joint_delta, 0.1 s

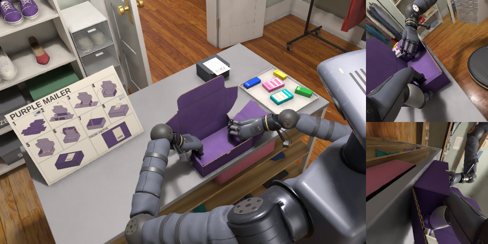R joints 16 34 -37 108 53 -32 -88, 547 -78 37, 87 14 -48, -15 99 1, 0, tips 15 38 124, 20 53 126, 4 52 125, -13 50 122, -27 49 109. L joints 46 38 -52 92 83 -74 -49, 507 135 32, 0 5 -100, -4 100 5, 4, tips 16 -40 122, 21 -58 124, 5 -59 123, -13 -59 120, -27 -59 109. Torso joints 738. Base. Camera -120 448 988, 62 -29 -73, -50 -86 -8

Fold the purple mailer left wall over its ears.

R500505488486521531468504t500497500i500504500m500503500r500504500l500504500 L498495496491497502497497t504473486i500514494m500506498r500502499l500500500 T499 B500500500
